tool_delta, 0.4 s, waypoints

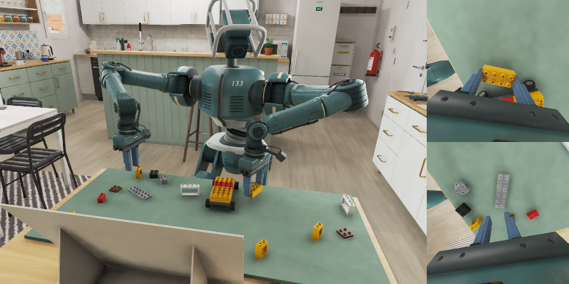R -276 439 893, 0 100 0, -37 0 -93, 29. L 137 488 830, 1 100 0, -63 1 -77, 63. Base. Camera 546, 0 36 93, 100 -1 0

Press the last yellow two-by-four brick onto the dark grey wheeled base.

R500500500 L463498455500500545489 B500500500
